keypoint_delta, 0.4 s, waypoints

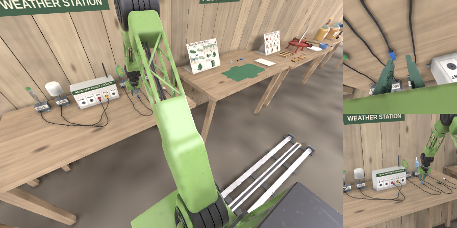R -287 619 904, -16 94 30, -88 0 -48, 30. Base. Camera 670, 0 68 73, 100 0 0

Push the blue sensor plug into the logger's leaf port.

R519505507504499500503500501
